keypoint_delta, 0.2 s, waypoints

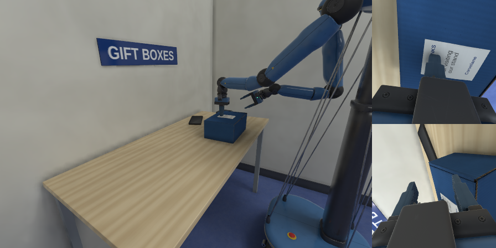R 428 267 1283, -71 49 51, 39 87 -29, 66. L 244 328 1207, 0 100 0, 85 0 -53, 0. Base. Camera 471, -1 31 95, 100 4 0

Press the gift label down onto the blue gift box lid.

R511491533500497505508510498 L500502500500500500500500500 B500500500
